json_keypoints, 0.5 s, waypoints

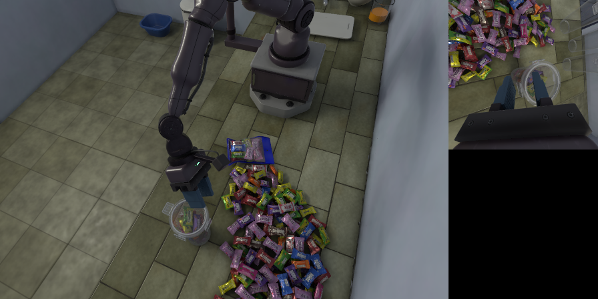R 542 -62 171, 42 45 -79, 89 -1 46, 34. Camera 713 110 734, -47 -25 -85, -38 92 -7
{"arm": {"points": [492.0, -116.3, 265.0, 518.4, -61.4, 158.2, 565.9, -62.0, 183.1]}}

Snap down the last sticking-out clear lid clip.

{"arm": {"points": [500.8, -139.3, 294.6, 535.8, -72.7, 197.3, 580.0, -100.9, 208.7]}}
